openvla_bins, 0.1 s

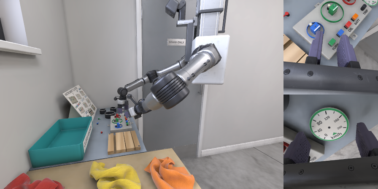R -166 144 1168, 2 97 22, 45 -21 87, 85. L -86 131 857, -63 37 68, 67 -17 72, 29. Base. Camera 1292, -1 -98 -22

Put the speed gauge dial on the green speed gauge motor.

127 132 129 128 128 129 231 128 128 128 128 128 128 78 128 128 128
